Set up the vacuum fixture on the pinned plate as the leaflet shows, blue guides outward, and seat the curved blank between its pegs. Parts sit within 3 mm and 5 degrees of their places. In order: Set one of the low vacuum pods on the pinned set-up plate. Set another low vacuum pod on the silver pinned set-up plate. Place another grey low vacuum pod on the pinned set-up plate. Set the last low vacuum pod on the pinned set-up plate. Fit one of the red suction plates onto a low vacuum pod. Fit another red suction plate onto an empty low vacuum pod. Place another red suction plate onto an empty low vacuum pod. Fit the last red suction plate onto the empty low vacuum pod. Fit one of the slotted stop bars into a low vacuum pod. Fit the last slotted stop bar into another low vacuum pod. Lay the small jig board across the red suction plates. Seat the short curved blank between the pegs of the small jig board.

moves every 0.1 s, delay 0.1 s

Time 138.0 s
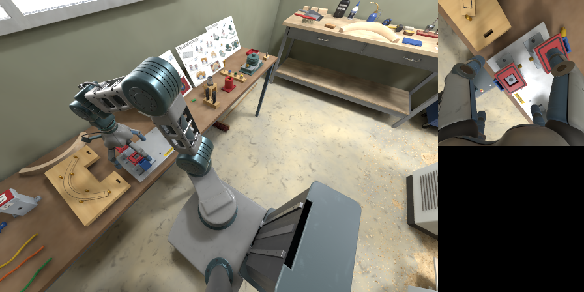C556 R398641339499600502541499591155t500413659i609500649m500587659r388500648e462548320 E445555

Rr488500491
Ri508500494r492500493
R502500501t500505500i506500495m500494500
R509499508t500512500m500488500
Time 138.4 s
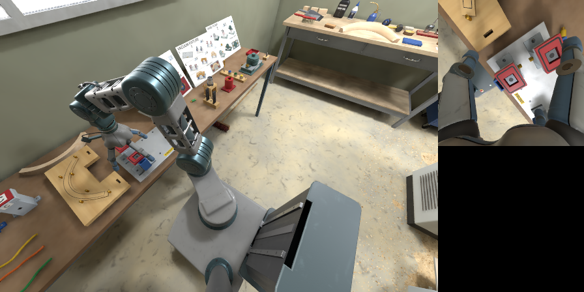C556 R398641339499600502541499591160t500408657i622500640m500592658r377500639e463548320 E445555

R517498516t500512500
R527497526t500511500m500489500
R535497532t500511500m500489500e526499510
R538496536t500511500m500489500
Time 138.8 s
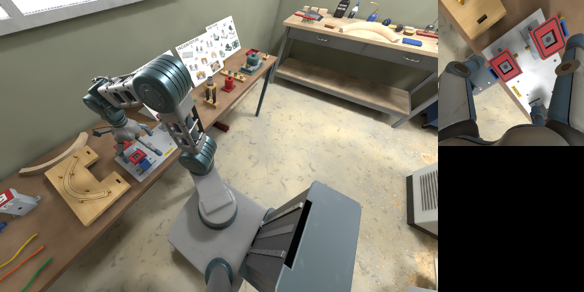C556 R409640349499600502541499591136t500423658i624500638m500578658r376500638e471547323 E445555

R540496537t500511500m500489500
R539495537t500511500m500490500
R539495537t500511500m500489500
R539495537500500499500t500511500m500489500
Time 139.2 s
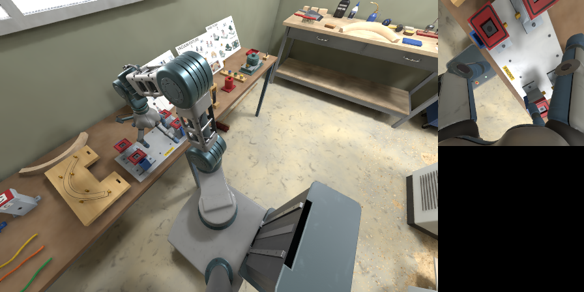C556 R426638365499600501540499591110t500437658i624500638m500566658r376500638e482547326 E445555

R539495537500500500500t500512500m500489500
R539495537502501502500t500512500m500489500
R540496538503502505500t500512500m500489500
R540497537504503509500t500512500m500488500
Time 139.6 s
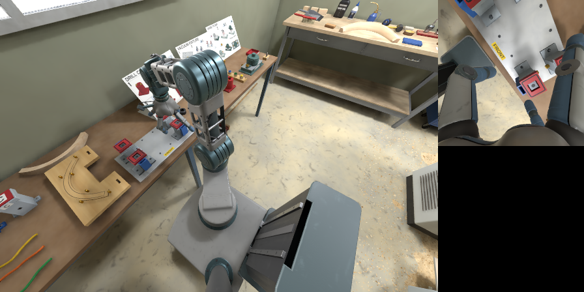C556 R443636381495600503541499591083t500451658i624500638m500553658r376500638e490547328 E445555

R539497537505503512500t500513500m500488500e532500501
R539497537506503512500t500513500m500487500e531500503
R539498538507504512500t500506500m500487500
R538499538507504512500t500505500m500492500
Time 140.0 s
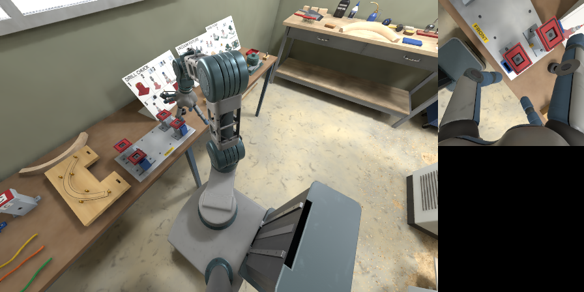C556 R459635397479597512546499589054t500466658i624500638m500539658r376500638e502547329 E445555

R538499538506503512500t500507498i499500501m500491497r501500501
R539499539506503512500t500503500m500496500r500500499
R538500540507504513500t500506498i498500501m500490497r501500501
R537501540507504513500t500498501i500500499m500499501r499500499
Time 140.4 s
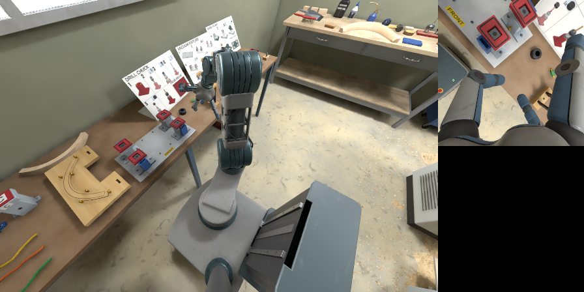C556 R475634414462590522550499586042t500470657i623500639m500531657r377500639e512549336 E445555

R537502540507503512500i501500499
R536503541507503512500t500497501
R535504541508504512500
R533505542508504512500
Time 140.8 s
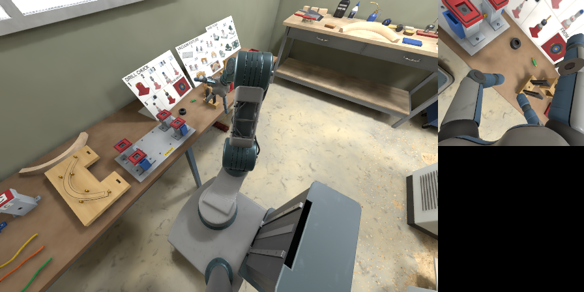C556 R490635432449579533555500584043t500469658i625500638m500531658r376500638e523555348 E445555

R530507543508503511500
R525511544507503510500
R519514542506503509500
R507515533504502506500
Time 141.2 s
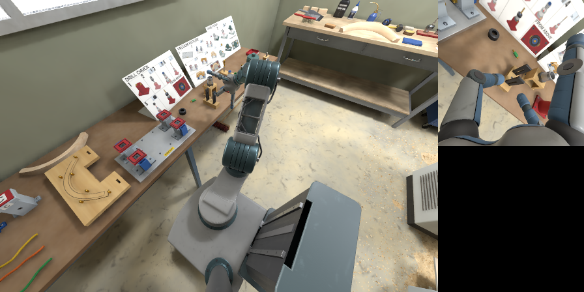C556 R501639451440567543558500582043t500469658i625500638m500531658r376500638e534568362 E445555

R497514522503501503500
R494508510
hold
hold
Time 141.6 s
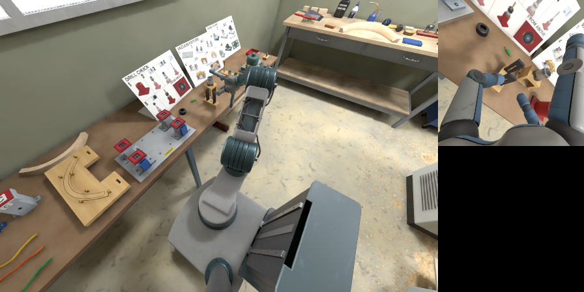C556 R501643456438564545559500581043t500469658i625500638m500531658r376500638e535574367 E445555

hold
hold
hold
R499499500
hold
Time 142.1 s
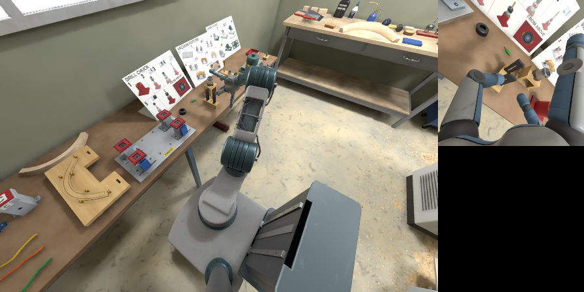C556 R501643456438564545559500581043t500469658i625500638m500531658r376500638e535574367 E445555

R499500500
hold
hold
R494506504
R488512508
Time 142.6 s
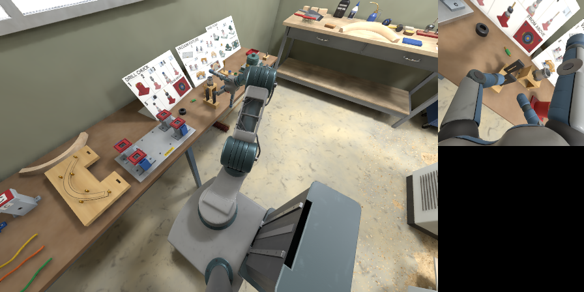C556 R500643457438564545559500581043t500469658i625500638m500531658r376500638e534574368 E445555

R483516511
R484517512
R486514510
R491510507
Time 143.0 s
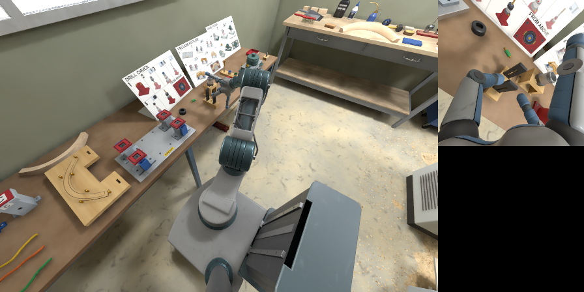C556 R493650462438564545558500581043t500469658i625500638m500531658r376500638e531579372 E445555

R495505503
hold
hold
Rt500506500m500494500
Rt500512500m500488500
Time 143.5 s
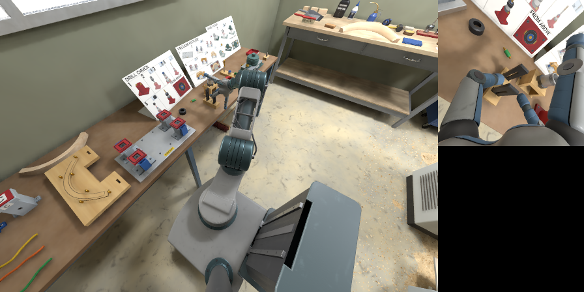C556 R492652463438564545559500581043t500469658i625500638m500531658r376500638e530580373 E445555

Rt500510500m500491500
Rt500506497i498500502m500491496r501500501
Rt500512494i494500505m500481490r504500504
Rt500518490i493500506m500471483r507500506
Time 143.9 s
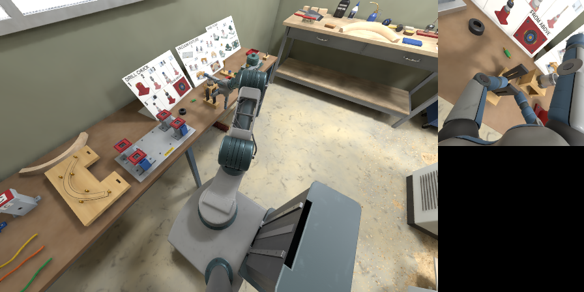C556 R492652463438564545559500581025t500478657i624500638m500522657r376500638e530580373 E445555

Rt500518490i493500506r507500506
R500499500t500518491i493500505m500472484r507500506
Ri493500505r507500505
Ri493500505m500472483r507500505
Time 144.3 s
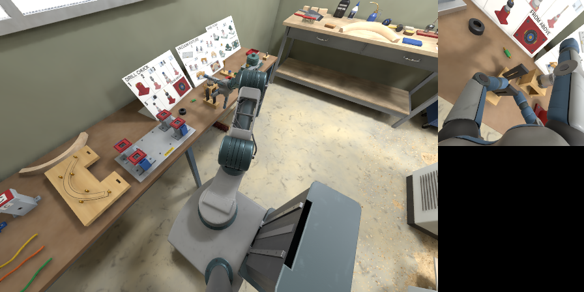C556 R492652463438564545559500581022t500480656i615500645m500520656r384500645e530580373 E445555

Rt500518491i493500505r507500505
R500497500i493500505r507500505
R500488500i493500504r507500505
R500479500i494500504r504500503
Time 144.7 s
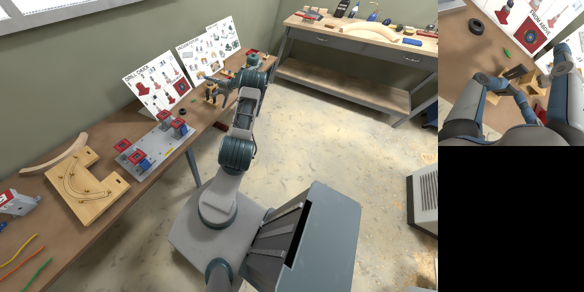C556 R492651463438564545559500581022t500480656i607500651m500520656r392500651e530579373 E445555

R500475499r501500500e502492493
R500477499i496500502r497500498
R501486499i499500500
hold
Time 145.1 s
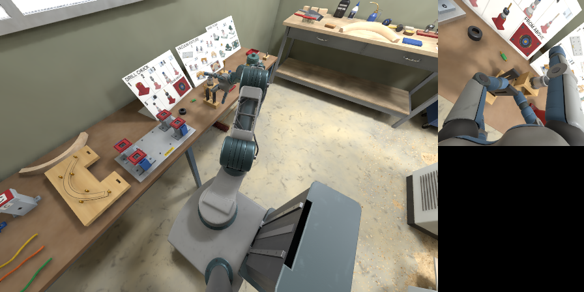C556 R492641463438565545559500581022t500480656i602500654m500520656r393500652e530576371 E445555

Ri499500500
Ri497500501r499500499
R499498499
R495493493i496500502m500471483
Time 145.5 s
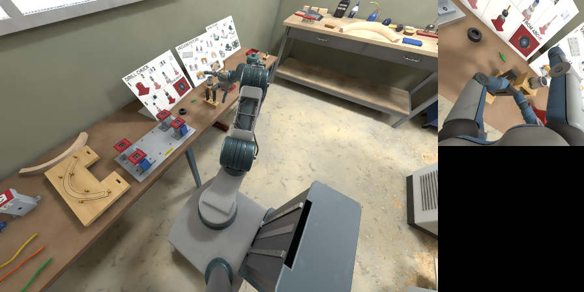C556 R492641463438564545559500581022t500480656i600500655m500520656r391500651e530576371 E445555

R490488484
R484482474
R479479466
R477477461
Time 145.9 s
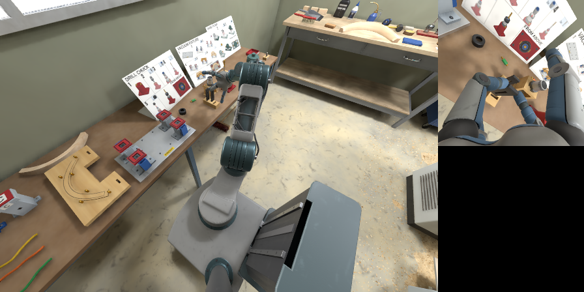C556 R487635455438564545559500581022t500480656i597500656m500520656r391500650e526565362 E445555

R478477459499500499500
R480477458
R480478458
R480481457
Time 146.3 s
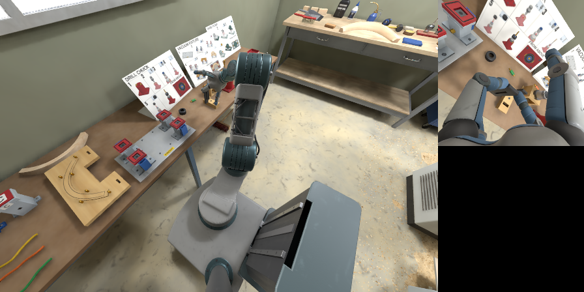C556 R477626437439565546559499581022t500480656i597500656m500520656r391500650e520552344 E445555

R480484455499500499500e493484455
R477490455
R475495455
R472500457
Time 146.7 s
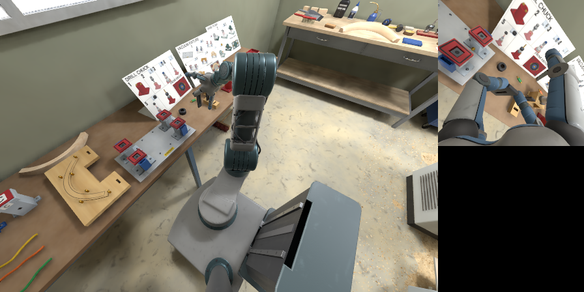C556 R468620418440565546560499580022t500480656i597500656m500520656r391500650e516547326 E445555

R470502458
R470503459499500499500
R469503460
R472504465e506504475
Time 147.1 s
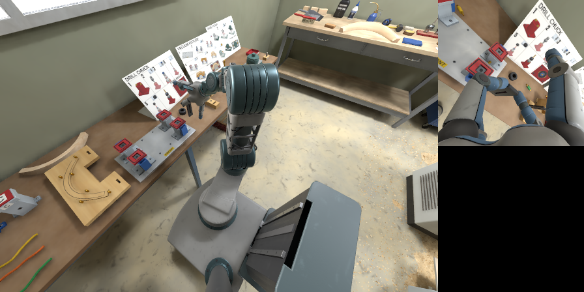C556 R455621400440566545560499580022t500480656i597500656m500520656r391500650e513547310 E445555

R478505472e513503486
R488508483e509501497
R494510493e503499504
R497508498
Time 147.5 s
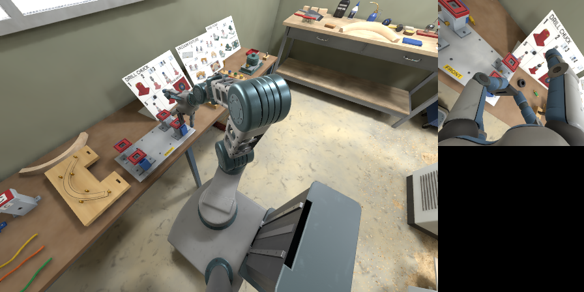C556 R447625390440566545560499580022t500480656i597500656m500520656r391500650e517547307 E445555

hold
hold
hold
R501502500502500500500
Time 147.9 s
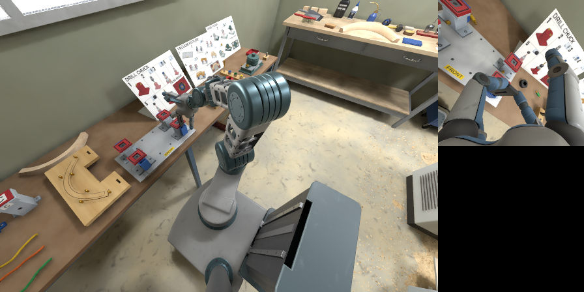C556 R447626390440566545560499580022t500480656i597500656m500520656r391500650e517547307 E445555

R501506500503500501500e505499505
R501508500e505498508
R501507500e502498508
R500507500e501499507
